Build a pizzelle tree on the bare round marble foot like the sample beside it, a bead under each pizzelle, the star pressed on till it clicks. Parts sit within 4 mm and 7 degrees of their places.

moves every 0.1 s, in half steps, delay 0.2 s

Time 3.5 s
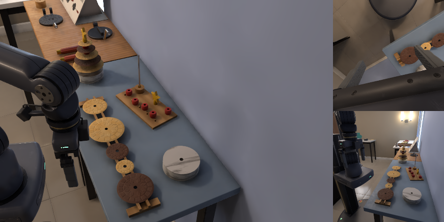C540 R453652379499600500483500599110e377571407

hold
B500497505
B499490519
B498480537
B498472551
B498468560
B498467561
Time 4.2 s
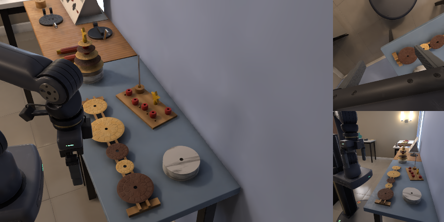C540 R456652380499600500474500596110e377571400

B499470555
B499477543
R501500502 B499487527
hold
hold
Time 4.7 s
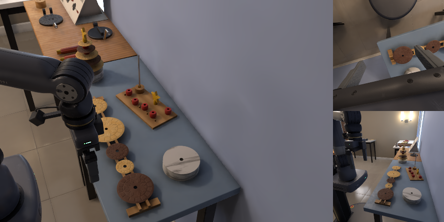C540 R461652382499600500456500590110e379571388

hold
hold
hold
R500498509500498500500
R499498521497492499460
R499502537492482497460
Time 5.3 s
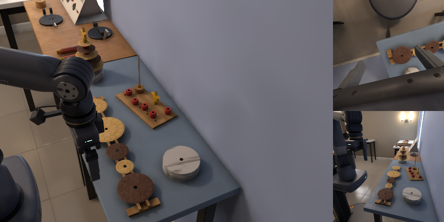C540 R461652383499600500456500590110e379571388

R500508552489474497460
R501514563487468498460
R501516567486466498460
R499516568487466498460
R500518570487466496467
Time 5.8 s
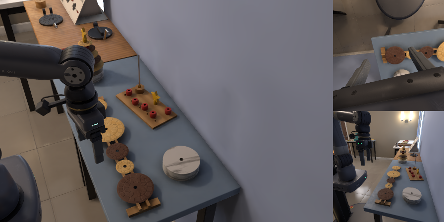C540 R461654396502600491438509578077e380571386

R500518570487466496500
R500516570487466498500
R501516572487466498500
R501516572487468498500
R501516572487466498500
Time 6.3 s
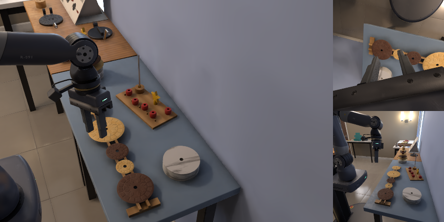C540 R461659417511597478415521549039e387571388

R500516570487466498500
R500516570487466498500
R503516571489466497500
R503516571488466495500
R500516570487468496500
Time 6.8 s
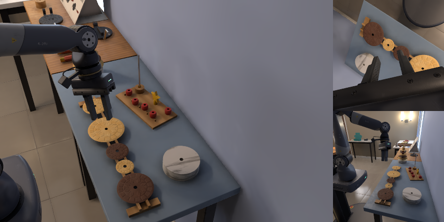C540 R461663435521594472406527520039e395572397

R501516572487466498500
R501514572487466498500
R501514572487466498500
R501516572487466496500
R503516571487466496500
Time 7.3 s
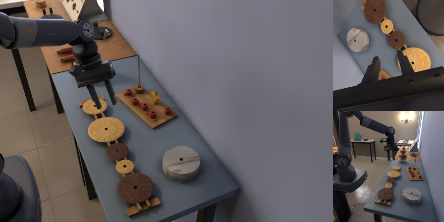C540 R461667455533589468406530486039e401576412

R503514571487468498500
R501514572487468498500
R501516572487466496500
R501516572487464496500
R501514572487466498500
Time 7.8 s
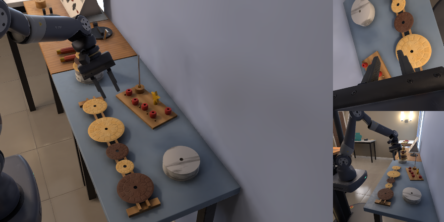C540 R462672475546584469416529453039e404582427

R500514572487466498500
R501514572488466495500
R502514573488466495500
R502514573487466498500
R500514574487466498500
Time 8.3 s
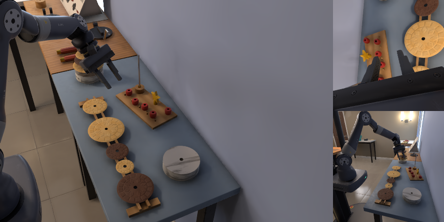C540 R462676496557578476437523426039e404590440

R500514572487466496500
R500514572487466496500
R500514572487466498500
R505516570487466498500
R511520560487466496500
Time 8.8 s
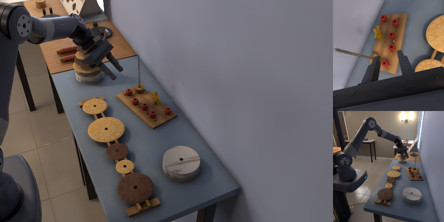C540 R462681516566574485465513407039e404600452

R523526544488466495500
R531530529489468497500
R532526513492476497500
R522518504495484498500
R511506499
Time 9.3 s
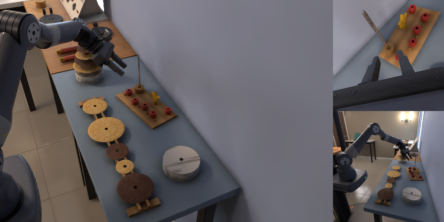C540 R468688529570571497495501400039e406608458

hold
hold
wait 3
R500496496
hold
R498498496
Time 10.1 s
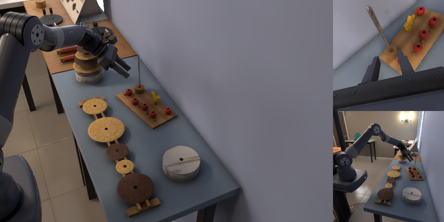C540 R470690530571571500500500400039e407608458

hold
hold
R514506497
R529516496
R543526496
R548526497
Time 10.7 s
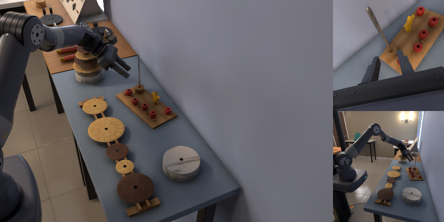C540 R472691529571571500500500400039e409609458

R546518496
R535508498
R517500498
R504498498
hold
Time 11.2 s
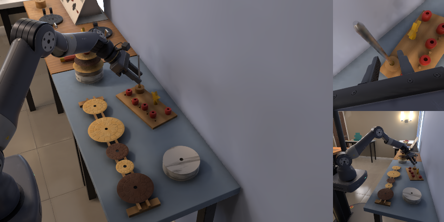C540 R483696529571571500499500400039e414614460

R499498498500500500460
hold
hold
hold
hold
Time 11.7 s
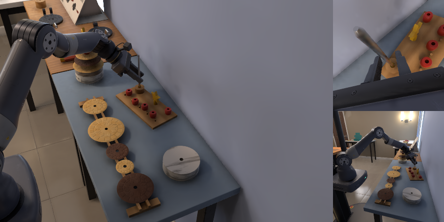C540 R483696529570571500500500400023e414614460

hold
hold
hold
R498494496
R498482496
R498466496
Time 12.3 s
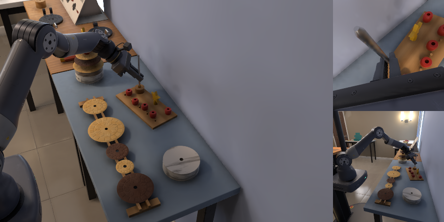C540 R483696529570571500500500400007e414614460

R500448496
R504434487
R514436459500506500500
R526450430500510500500
R536472409500512500500
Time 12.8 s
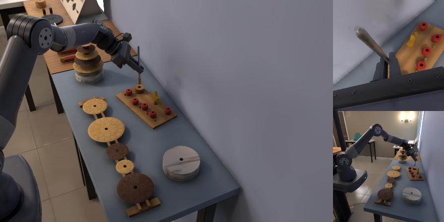C540 R484683526570571499498500400007e413606454

R538488401500514500500
R539496398499516498500
R539496398499514498500
R539496398500514500500
R539494398500514500500
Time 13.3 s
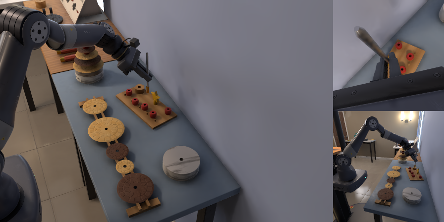C540 R495679500570570490486500401007e417595442

R538494396500514500500
R538496396500514500500
R538496399500514500500
R540496400499516498500
R539494398499516498500
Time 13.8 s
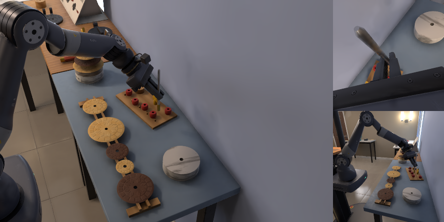C540 R505678473568571481473500404007e421589429

R538496399500514500500
R536496400500514500500
R538496399500514500500
R538496401500514500500
R535498407499514498500
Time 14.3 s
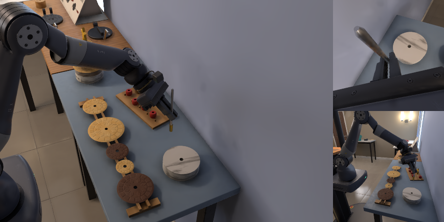C540 R516678446565571472460500408007e425586419

R526512425499512498500
R515526451500510500500
R508530476500508500500
R503528489500506500500
R500518496
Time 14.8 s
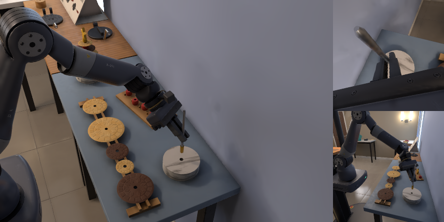C540 R523682429562571465451500413007e430587415

hold
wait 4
R497498499
hold
hold
hold
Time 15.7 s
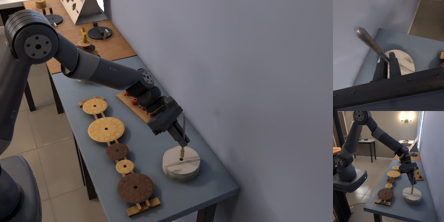C540 R523685429561571465450500414007e431588415

R498506501
R498512501
R498516501
R497516499
R499516498
R499518498
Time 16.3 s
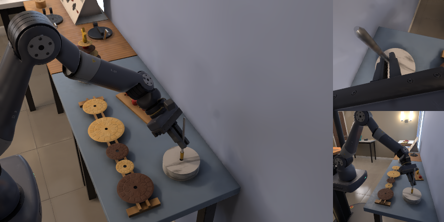C540 R522689429561571465450500414007e433589417

R499526498
R499530498
R499524498
R499516498
R499506498
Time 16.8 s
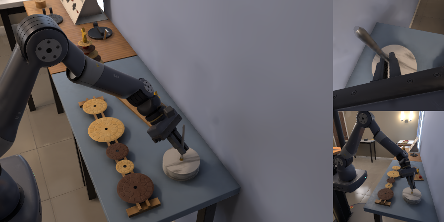C540 R523696429561571465450500413007e436592419

hold
hold
R499500498500500500530
hold
hold
hold
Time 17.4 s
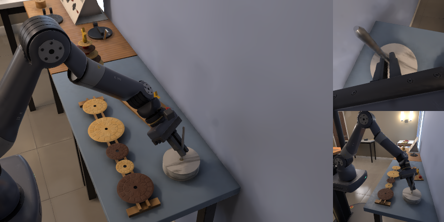C540 R522696429561571464450500414016e437593419

hold
hold
hold
hold
R492496502
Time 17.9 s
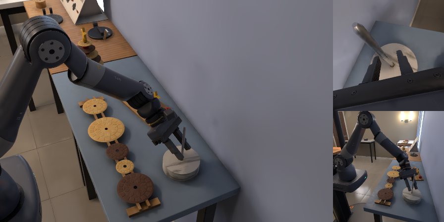C540 R523696429561571464450500414037e437593419

R481494510
R462492527
R443490546
R439492566
R451496584
